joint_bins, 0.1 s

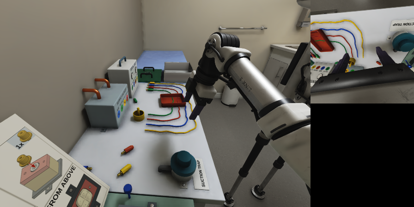R joints -44 86 64 134 84 98 100, 580 -157 157, 16 -24 -96, 17 96 -21, 80. Torso joints 582. Camera 805 233 438, -20 -83 -52, -97 24 -1

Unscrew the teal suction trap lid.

118 134 137 128 137 123 159 185 130
